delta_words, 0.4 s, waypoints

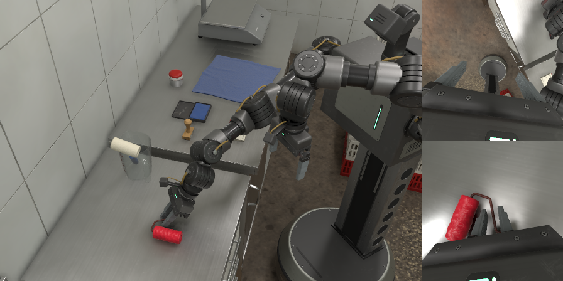R -151 1186 904, -56 81 -19, -28 3 96, 24. L 202 849 841, 0 100 0, -49 0 87, 110. Camera 1176, 0 68 74, 100 0 0

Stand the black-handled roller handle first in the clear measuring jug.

R right 0 close 24 L right 0
